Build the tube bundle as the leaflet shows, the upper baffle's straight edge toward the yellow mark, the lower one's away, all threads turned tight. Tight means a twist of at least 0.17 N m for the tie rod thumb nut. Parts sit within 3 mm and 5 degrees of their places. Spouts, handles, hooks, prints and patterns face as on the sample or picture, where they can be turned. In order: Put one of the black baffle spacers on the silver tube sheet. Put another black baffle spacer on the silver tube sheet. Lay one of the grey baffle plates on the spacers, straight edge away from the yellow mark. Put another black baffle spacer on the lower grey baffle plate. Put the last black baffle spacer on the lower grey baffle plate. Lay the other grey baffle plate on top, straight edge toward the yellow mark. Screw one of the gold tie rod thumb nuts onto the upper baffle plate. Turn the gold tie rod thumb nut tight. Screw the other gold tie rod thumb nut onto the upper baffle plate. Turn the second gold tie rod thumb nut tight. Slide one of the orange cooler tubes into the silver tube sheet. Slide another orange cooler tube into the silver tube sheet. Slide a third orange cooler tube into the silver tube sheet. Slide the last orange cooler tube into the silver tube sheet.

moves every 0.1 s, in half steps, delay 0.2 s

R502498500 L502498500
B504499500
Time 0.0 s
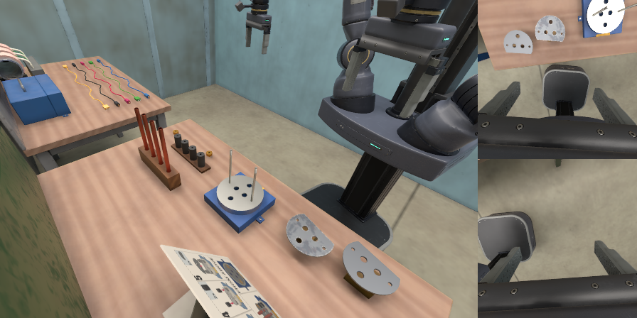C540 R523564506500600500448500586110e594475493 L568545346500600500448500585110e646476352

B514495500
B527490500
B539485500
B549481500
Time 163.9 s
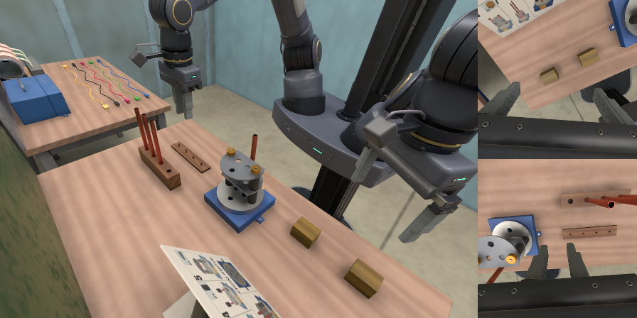C540 R464576381500600500431500572028e517486430 L563572306499600500481500598110e623475341

R415528527
R430542522
R461548512
R489544506
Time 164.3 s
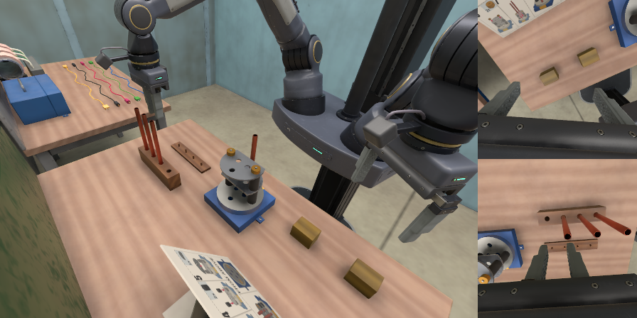C540 R447581386500600500431500572028e509493429 L563572306499600500481500598110e623475341

R502532500
R502524500
R502512502
R502504502
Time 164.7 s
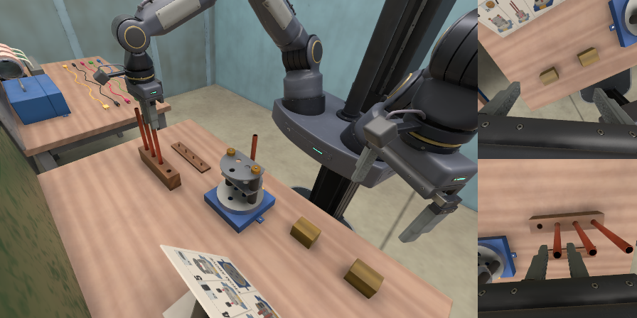C540 R444590387500600500431500572028e504498427 L563572306499600500481500598110e623475341

hold
hold
hold
R502498502500500500472
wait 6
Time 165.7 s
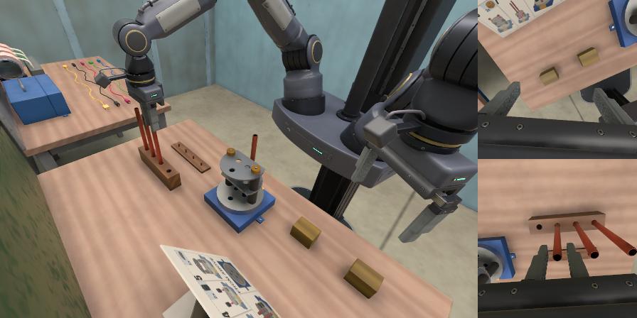C540 R444591387500600500431500572028e503499427 L563572306499600500481500598110e623475341

hold
hold
hold
hold
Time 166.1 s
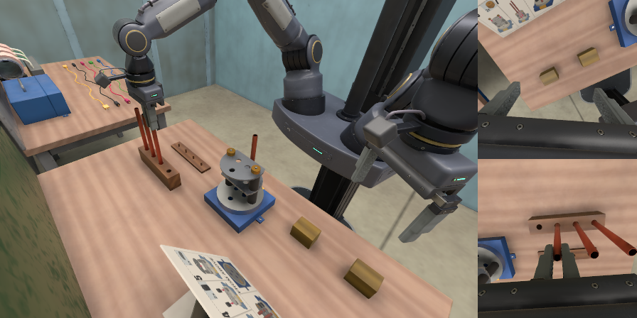C540 R444591387500600500431500572012e503499427 L563572306499600500481500598110e623475341

hold
R500470502e509492498
R500438502
R502412500
R506402499
R513400497
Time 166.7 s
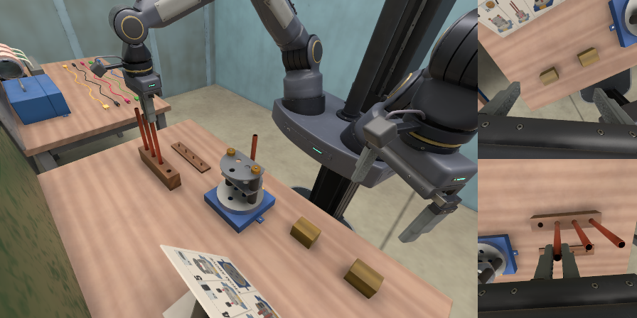C540 R444582387500600500431500572012e505497427 L563572306500600500481500598110e623475341

R522400492
R535408487
R552414478
R567428473
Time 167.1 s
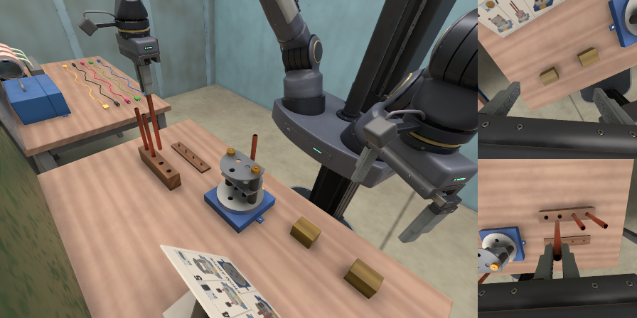C540 R447561386500600500431500572012e510491430 L563572306500600500481500598110e623475341

R578442469
R585458465
R587468463
R592478462
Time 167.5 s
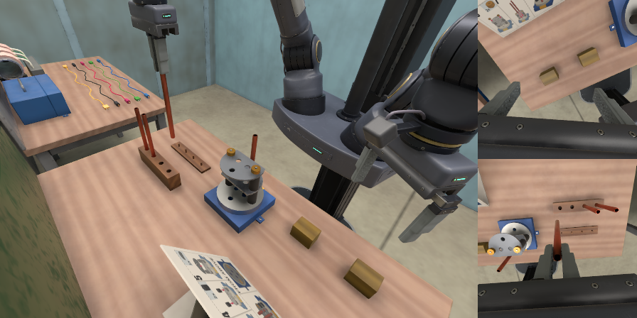C540 R462547379500600500431500572012e519484432 L563572306500600500481500598110e623475341

R594486460
R594492460
R594494460
R592496462
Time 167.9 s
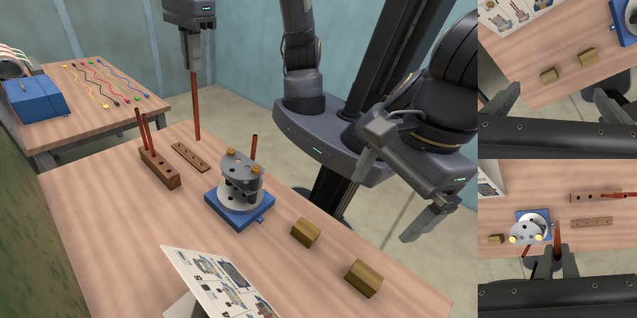C540 R482543370500600500431500572012e529479433 L563572306500600500481500598110e623475341

R592500462
R590508462
R580516468e532498482
R558524477
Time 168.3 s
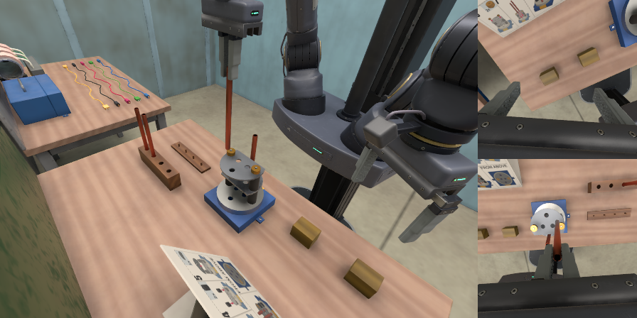C540 R504543360500600500431500572012e538476431 L563572306499600500481500598110e623475341

R531530488
R515530497
R506522501
R502510502
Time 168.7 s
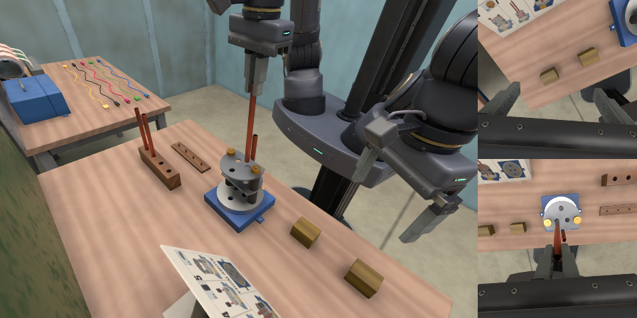C540 R513550357500600500431500572012e541476428 L563572306499600500481500598110e623475341

hold
hold
R499502504
R499508504
R499514504
